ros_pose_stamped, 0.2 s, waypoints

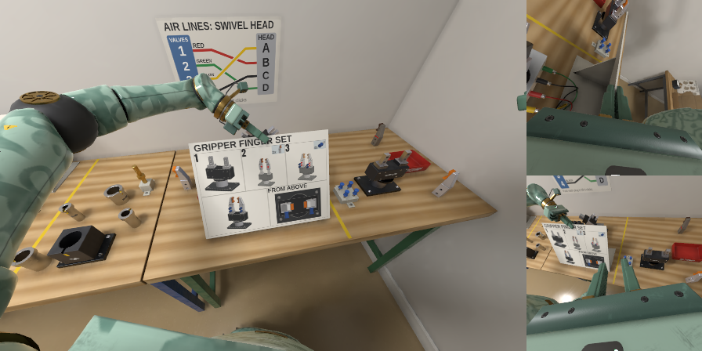R 428 -331 1337, 59 49 -64, 64 -77 0, 26. L 568 72 1139, -10 -82 -56, -80 -27 54, 3. Base. Camera 126 11 1434, 70 10 -71, 14 -99 0
right_pose: {position: {x: 0.4275, y: -0.3313, z: 1.3365}, orientation: {x: -0.852, y: -0.310, z: -0.398, w: 0.142}}
right_gripper: {position: 0.0255}
left_pose: {position: {x: 0.5682, y: 0.0722, z: 1.1395}, orientation: {x: 0.777, y: -0.420, z: 0.170, w: 0.437}}
left_gripper: {position: 0.0028}
base: {forward: 0.0000, left: 0.0000, turn_left: 0.000}

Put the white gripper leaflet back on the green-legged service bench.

right_pose: {position: {x: 0.4287, y: -0.3309, z: 1.3363}, orientation: {x: -0.852, y: -0.310, z: -0.397, w: 0.142}}
left_pose: {position: {x: 0.5748, y: 0.0777, z: 1.1377}, orientation: {x: 0.780, y: -0.427, z: 0.174, w: 0.424}}
left_gripper: {position: 0.0000}
base: {forward: 0.0000, left: 0.0001, turn_left: 0.000}
